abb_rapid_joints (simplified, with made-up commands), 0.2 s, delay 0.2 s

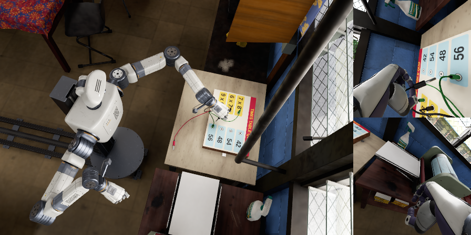R joints 133 94 -90 138 -88 97 -131, 350 -351 292, 0 0 -100, 99 -10 0, 6, tips 17 32 107, 18 63 108, 6 43 74, -10 40 66, -21 39 60. L joints 92 52 -91 90 54 -54 9, 705 314 171, 34 42 -84, -84 53 -7, 0, tips 18 -37 106, 19 -53 108, 6 -45 64, -10 -42 58, -22 -41 52. Torso joints 624. Base. Camera 644 -440 1682, -12 38 -92, 93 36 3
T_ROB_R: MoveAbsJ [132.9,93.9,-89.9,138.5,-88.1,96.9,-130.9], v10, fine, tool0;
T_ROB_R: g_MoveTo 6.3;
T_ROB_R: Set_thumb [17.4,31.8,106.7];
T_ROB_R: Set_index [17.7,63.1,107.8];
T_ROB_R: Set_middle [5.9,43.0,74.0];
T_ROB_R: Set_ring [-9.6,40.2,66.0];
T_ROB_R: Set_little [-21.3,39.2,59.8];
T_ROB_L: MoveAbsJ [92.4,52.1,-91.4,90.4,53.7,-53.5,8.7], v10, fine, tool0;
T_ROB_L: g_MoveTo 0.0;
T_ROB_L: Set_thumb [17.8,-36.6,105.7];
T_ROB_L: Set_index [19.2,-53.4,107.8];
T_ROB_L: Set_middle [6.3,-44.7,64.4];
T_ROB_L: Set_ring [-10.3,-42.2,57.7];
T_ROB_L: Set_little [-21.5,-40.9,52.4];
Set_torso [623.9];
Set_base [0.0,0.0,0.0];

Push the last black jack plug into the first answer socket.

T_ROB_R: MoveAbsJ [133.1,93.7,-89.7,138.2,-87.8,97.2,-130.9], v10, fine, tool0;
T_ROB_R: g_MoveTo 6.7;
T_ROB_R: Set_thumb [17.4,31.7,105.9];
T_ROB_R: Set_index [17.9,63.1,107.6];
T_ROB_R: Set_middle [5.8,43.2,74.3];
T_ROB_R: Set_ring [-9.7,40.2,65.6];
T_ROB_R: Set_little [-21.1,39.3,59.8];
T_ROB_L: MoveAbsJ [91.7,37.0,-95.2,69.7,44.4,-45.5,2.7], v500, fine, tool0;
T_ROB_L: Set_thumb [17.8,-44.4,102.3];
T_ROB_L: Set_index [20.1,-45.9,103.8];
T_ROB_L: Set_middle [6.3,-44.6,63.9];
T_ROB_L: Set_ring [-10.3,-43.3,56.1];
T_ROB_L: Set_little [-21.5,-41.9,51.5];
Set_torso [621.5];
